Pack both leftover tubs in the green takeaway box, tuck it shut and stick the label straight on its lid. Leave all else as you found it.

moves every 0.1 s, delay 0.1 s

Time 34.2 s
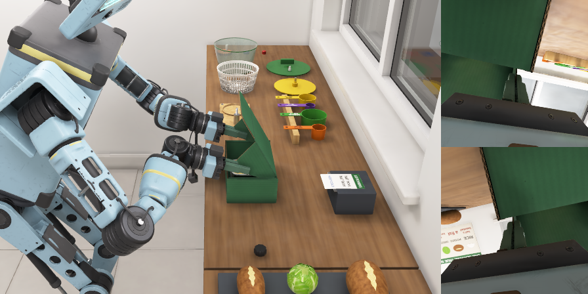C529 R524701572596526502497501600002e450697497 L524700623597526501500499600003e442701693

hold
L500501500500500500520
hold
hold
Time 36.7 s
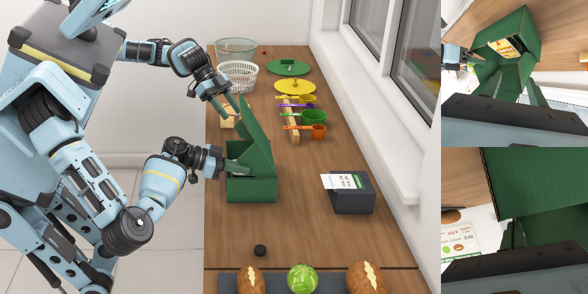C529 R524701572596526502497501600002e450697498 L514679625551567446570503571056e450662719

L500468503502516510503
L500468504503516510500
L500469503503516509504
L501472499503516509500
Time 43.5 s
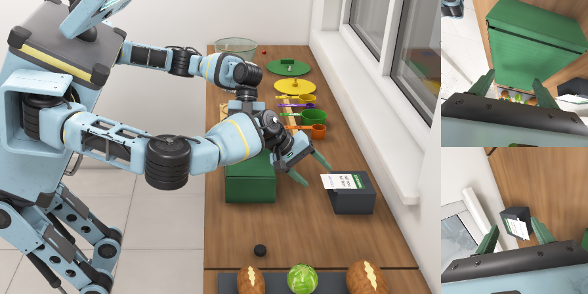C529 R571692552571571501429571500068e476648498 L524699610499579439600501500074e468666695

L509502520492499494500
L504501509
L502501503499500499500
R500500500
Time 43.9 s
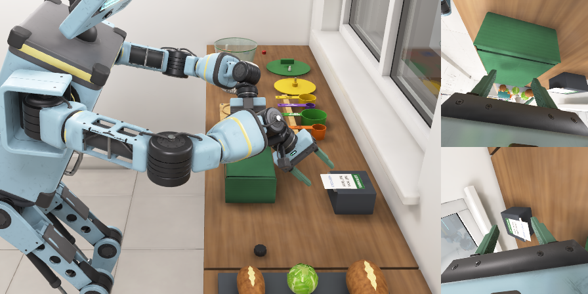C529 R572692552571571501429571499068e477647499 L526700615504574433600496501074e464669699

hold
L499500500
R500501507 L499502500
R500503515 L498505500
R500505526 L498508500
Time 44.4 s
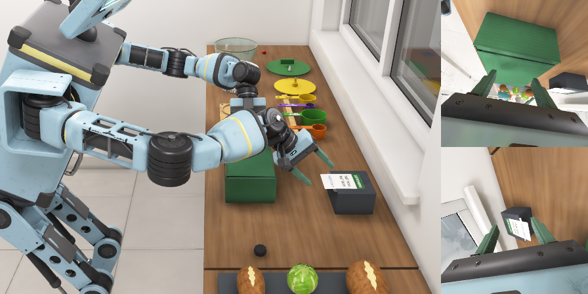C529 R572692554571571501429571499068e477648501 L526700615504574433600496501074e464669699

R501506535e510500527 L498510500
R501505534 L499510500
R500503525 L499509500
R499502513 L500507500
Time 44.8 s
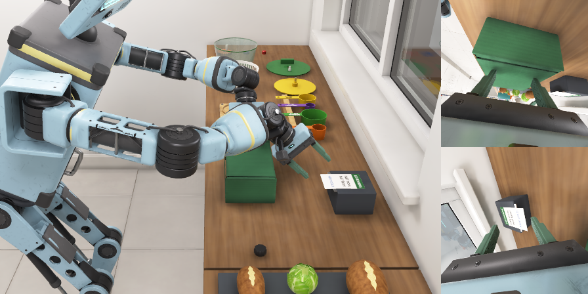C529 R572694568571571501429571499068e481648511 L525704615504574433600496501074e463671699

R500501504 L500506500
hold
hold
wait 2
R501500500
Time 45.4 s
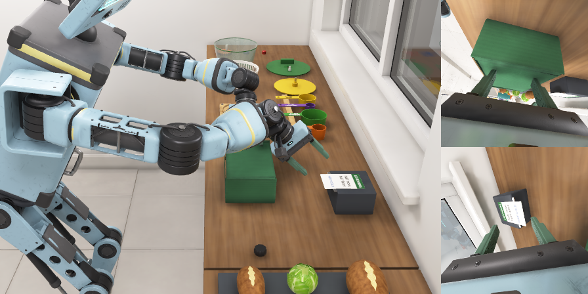C529 R572694570571571501429571499068e481649512 L525705615504574433600496501074e463671699

hold
R501500500
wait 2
R504503500 L500505500
R508507501 L500506500
R513512503
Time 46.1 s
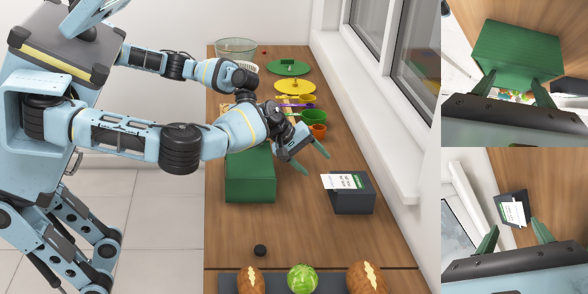C529 R573696570571571501429571499068e481649514 L525705615504574433600496501074e463671699

R516514504 L500507500
R518516502
R518516501
R516516501
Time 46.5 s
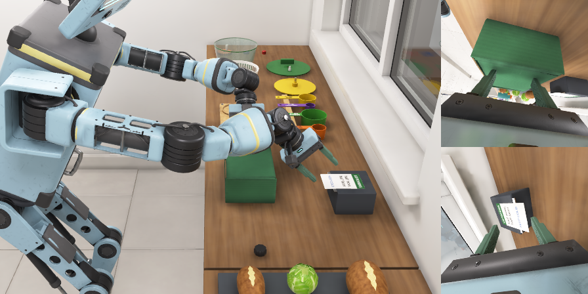C529 R581702571571571501429571499068e482653522 L525705615504574433600496501074e463672699

R514513501
R511510500
R507507500500500500476
R502501500
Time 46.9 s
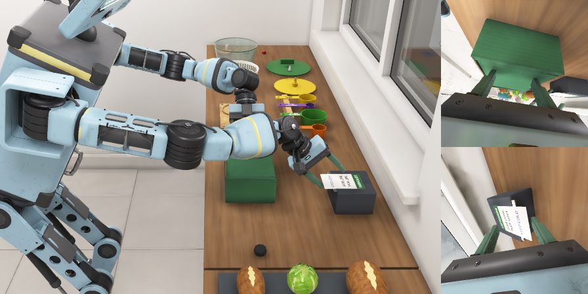C529 R585707571571571501429571499063e482655529 L525705615504574433600496501074e463672699

R497497500
hold
hold
hold
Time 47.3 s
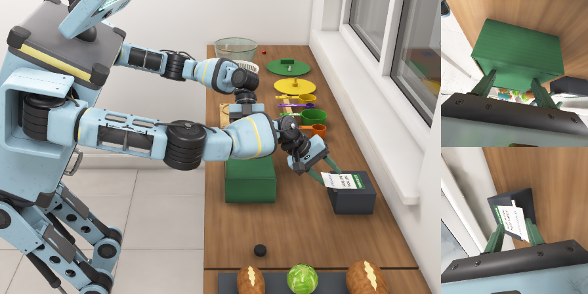C529 R584706571571571501429571499044e482655527 L525705615504574433600496501074e463672699

R501500500500500500460
R501500500500500500460
R501500500500500500462
hold
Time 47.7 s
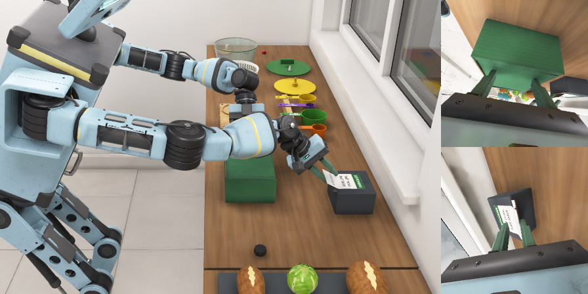C529 R584705571571571501429571499009e482655527 L525705615504574433600496501074e463672699

hold
hold
hold
hold
R502497500
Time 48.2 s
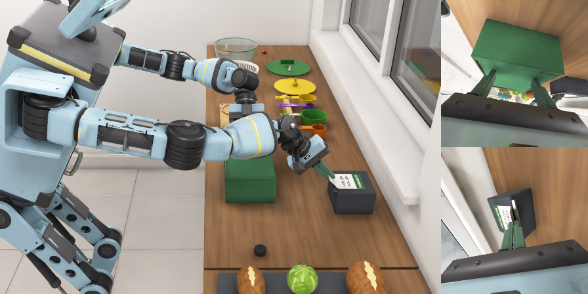C529 R584706571571571501429571499000e482655527 L525705615504574433600496501074e463672699

R503492500
R504485500
R504479500500500499500
R503472501500500497500
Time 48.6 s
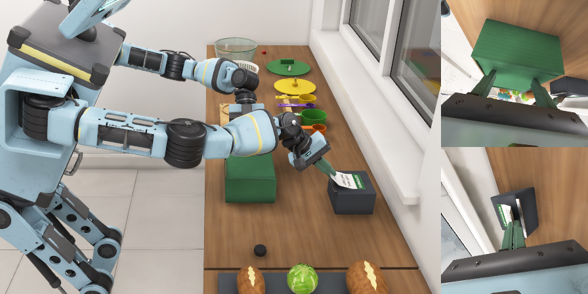C529 R585701571571571501429571499000e483652527 L525705615504574433600496501074e463672699

R501468501500500495500e501484488
R494469504500500493500e500485482
R486475506500500492500e498490478
R474484512500500493500
